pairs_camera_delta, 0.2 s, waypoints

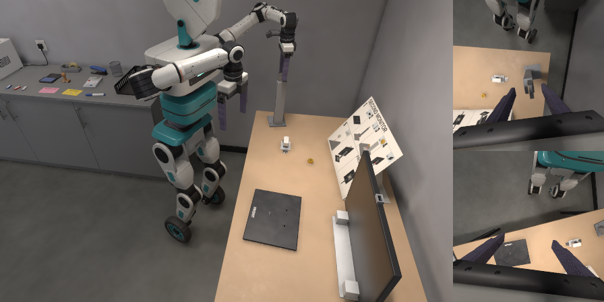R 27 -127 1121, 2 76 65, 56 -54 62, 128. L 284 -385 1465, 2 76 65, -2 -65 76, 70. Base. Camera 965, -2 -76 -65

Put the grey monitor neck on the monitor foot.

R: position x=+0 y=+0 z=+0 | L: position x=+1 y=+25 z=+21 rotation rx=-0.1 ry=+0.1 rz=+0.0
